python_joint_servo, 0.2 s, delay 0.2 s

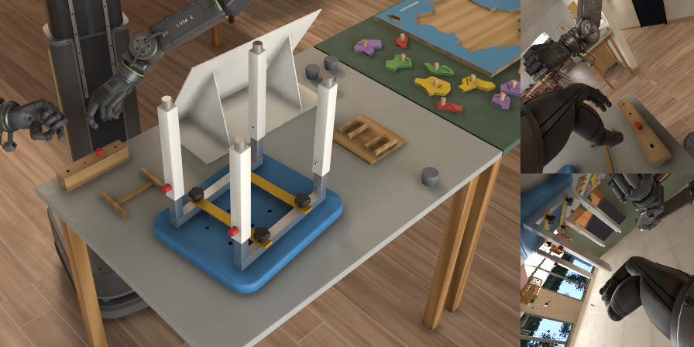R joints 37 74 -84 110 -120 -44 100, 476 -232 265, 99 14 -3, -12 96 27, 0, tips 18 37 67, 15 40 105, 5 37 63, -8 34 56, -18 33 50. L joints 82 16 -125 114 23 -26 65, 317 -95 156, -7 -14 -99, -23 97 -12, 46, tips 13 -10 105, 20 -68 105, 5 -69 105, -8 -34 56, -18 -33 50. Torso joints 790. Base. Camera 1703 -434 1203, -66 36 -66, 47 88 1
right.servo_j([0.643, 1.296, -1.471, 1.923, -2.090, -0.771, 1.745])
right.gripper.move(0.000)
right.move_thumb(0.018, 0.037, 0.067)
right.move_index(0.015, 0.040, 0.105)
right.move_middle(0.005, 0.037, 0.063)
right.move_ring(-0.008, 0.034, 0.056)
right.move_little(-0.018, 0.033, 0.050)
left.servo_j([1.428, 0.280, -2.175, 1.998, 0.401, -0.445, 1.142])
left.gripper.move(0.046)
left.move_thumb(0.013, -0.010, 0.105)
left.move_index(0.020, -0.068, 0.105)
left.move_middle(0.005, -0.069, 0.105)
left.move_ring(-0.008, -0.034, 0.056)
left.move_little(-0.018, -0.033, 0.050)
torso.move(0.790)
base.move(0.000, 0.000, 0.000)

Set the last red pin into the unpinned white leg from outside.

right.servo_j([0.643, 1.295, -1.470, 1.924, -2.089, -0.769, 1.743])
right.move_thumb(0.017, 0.037, 0.068)
right.move_middle(0.005, 0.036, 0.063)
right.move_ring(-0.008, 0.033, 0.056)
left.servo_j([1.269, 0.128, -2.171, 1.819, 0.494, -0.554, 0.921])
left.move_index(0.020, -0.069, 0.105)
left.move_middle(0.005, -0.068, 0.105)
